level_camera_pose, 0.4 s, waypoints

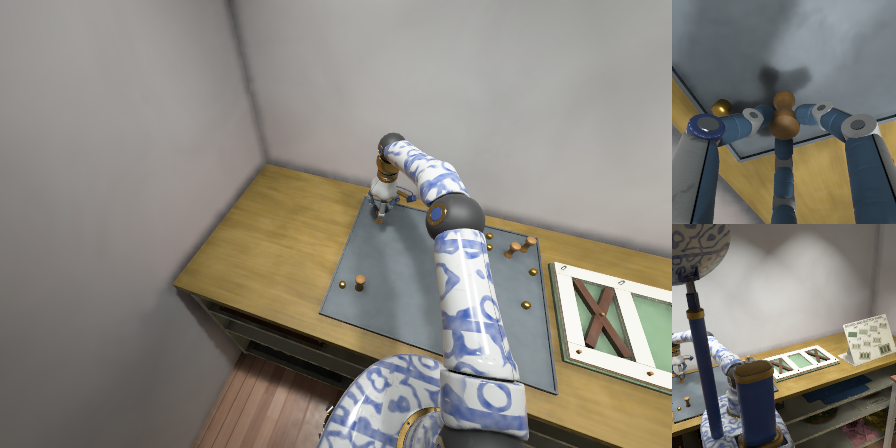R 150 703 627, 0 100 -1, -94 0 -35, 23, tips 0 -19 146, 17 10 146, -17 10 146. Base. Camera 773, 0 78 63, 100 0 0
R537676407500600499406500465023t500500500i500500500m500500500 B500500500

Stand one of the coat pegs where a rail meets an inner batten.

R556662400500600500409500458008t500510496i488494494m513492494
